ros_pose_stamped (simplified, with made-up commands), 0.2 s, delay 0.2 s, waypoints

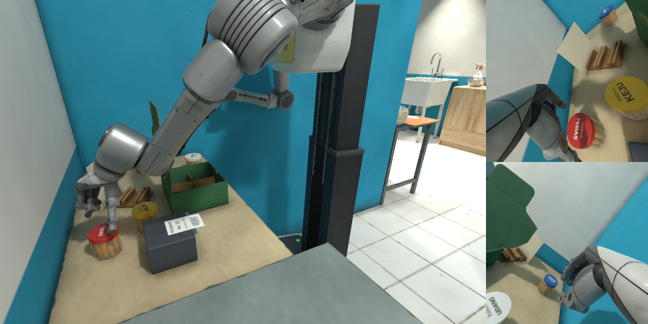R 482 -248 199, 45 12 -88, 85 23 47, 22, tips 15 31 134, 25 70 135, 7 70 135, -11 70 131. L 695 318 102, 16 15 -98, -73 69 -1, 69, tips 9 9 133, 17 -107 136, 7 -47 81, -11 -43 71. Base. Camera 454 915 467, -18 -91 -38, -98 21 -2
right_pose: {position: {x: 0.4820, y: -0.2485, z: 0.1985}, orientation: {x: 0.589, y: 0.771, z: 0.193, w: 0.146}}
right_gripper: {position: 0.0222}
right_thumb: {thumb_x: 0.0154, thumb_y: 0.0315, thumb_z: 0.1344}
right_index: {index_x: 0.0251, index_y: 0.0701, index_z: 0.1350}
right_middle: {middle_x: 0.0068, middle_y: 0.0696, middle_z: 0.1354}
right_ring: {ring_x: -0.0113, ring_y: 0.0702, ring_z: 0.1315}
left_pose: {position: {x: 0.6955, y: 0.3180, z: 0.1019}, orientation: {x: -0.394, y: 0.912, z: 0.038, w: 0.105}}
left_gripper: {position: 0.0693}
left_thumb: {thumb_x: 0.0090, thumb_y: 0.0086, thumb_z: 0.1332}
left_index: {index_x: 0.0165, index_y: -0.1071, index_z: 0.1358}
left_middle: {middle_x: 0.0071, middle_y: -0.0467, middle_z: 0.0809}
left_ring: {ring_x: -0.0110, ring_y: -0.0434, ring_z: 0.0715}
base: {forward: 0.0000, left: 0.0000, turn_left: 0.000}

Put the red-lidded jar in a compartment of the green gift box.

right_pose: {position: {x: 0.4820, y: -0.2481, z: 0.1986}, orientation: {x: 0.589, y: 0.771, z: 0.193, w: 0.146}}
right_gripper: {position: 0.0224}
right_thumb: {thumb_x: 0.0156, thumb_y: 0.0307, thumb_z: 0.1345}
right_index: {index_x: 0.0251, index_y: 0.0710, index_z: 0.1348}
right_middle: {middle_x: 0.0068, middle_y: 0.0697, middle_z: 0.1355}
right_ring: {ring_x: -0.0112, ring_y: 0.0696, ring_z: 0.1315}
left_pose: {position: {x: 0.6958, y: 0.3173, z: 0.0763}, orientation: {x: -0.394, y: 0.912, z: 0.039, w: 0.109}}
left_gripper: {position: 0.0573}
left_thumb: {thumb_x: 0.0099, thumb_y: -0.0013, thumb_z: 0.1339}
left_index: {index_x: 0.0157, index_y: -0.1051, index_z: 0.1355}
left_middle: {middle_x: 0.0067, middle_y: -0.0465, middle_z: 0.0810}
left_ring: {ring_x: -0.0111, ring_y: -0.0434, ring_z: 0.0713}
base: {forward: 0.0004, left: 0.0003, turn_left: 0.000}
